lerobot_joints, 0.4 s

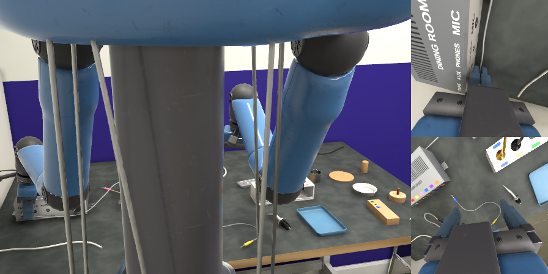R joints -19 21 97 0 -108 19, 555 -54 175, 17 5 -98, 1 -100 -5, 94. L joints 42 15 80 -6 -83 -113, 432 567 36, 9 21 -97, -94 -31 -15, 6. Torso joints 739. Base. Camera -626 -114 688, 93 13 -34, 13 -99 0
{"right_j1.pos": -18.9, "right_j2.pos": 21.2, "right_j3.pos": 96.7, "right_j4.pos": -0.3, "right_j5.pos": -108.0, "right_j6.pos": 18.8, "right_grip.pos": 100, "left_j1.pos": 42.4, "left_j2.pos": 15.4, "left_j3.pos": 79.5, "left_j4.pos": -5.7, "left_j5.pos": -83.0, "left_j6.pos": -113.1, "left_grip.pos": 7, "t1.pos": 739.0, "forward.pos": 0.0, "left.pos": 0.0, "turn_left.pos": 0.0}

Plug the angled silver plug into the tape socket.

{"right_j1.pos": -19.0, "right_j2.pos": 21.3, "right_j3.pos": 96.6, "right_j4.pos": -0.3, "right_j5.pos": -107.9, "right_j6.pos": 18.8, "right_grip.pos": 100, "left_j1.pos": 42.7, "left_j2.pos": 14.7, "left_j3.pos": 80.3, "left_j4.pos": -4.9, "left_j5.pos": -80.9, "left_j6.pos": -113.5, "left_grip.pos": 23, "t1.pos": 739.0, "forward.pos": 0.1, "left.pos": 0.0, "turn_left.pos": 0.0}
